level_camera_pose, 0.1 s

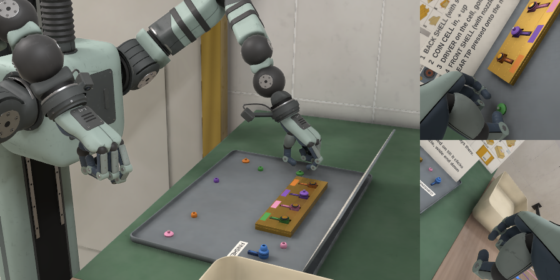R -157 374 788, 1 100 0, 83 -1 -55, 10, tips 14 23 90, 14 56 92, 6 36 62, -8 34 55. L 192 532 1183, 0 100 0, -78 0 63, 14, tips 14 -21 91, 14 -58 92, 6 -36 62, -8 -34 56. Base. Camera 549, 0 36 93, 100 1 0
R461594447501600500583499445010t500500500i500500500m500500500r500500500 L548633546500600500422500563014t500500500i500500500m500500500r500500500 B500500500

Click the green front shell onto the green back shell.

Rm500500499 L548634546500600500422500563012t500498500i500502500
